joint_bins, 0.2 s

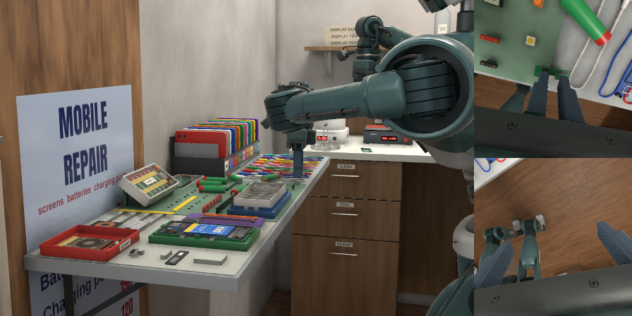R joints 101 78 -76 119 -75 110 -136, 346 -348 1101, 1 0 -100, 0 -100 0, 110. L joints 79 -11 -82 63 76 -94 91, 451 -130 930, 0 0 -100, 31 -95 0, 14. Torso joints 401. Base. Camera -188 1239 1230, 51 -84 -17, -86 -52 -1

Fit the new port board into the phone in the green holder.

128 128 128 128 128 128 128 255 124 129 126 128 125 131 128 32 128 128 128 128
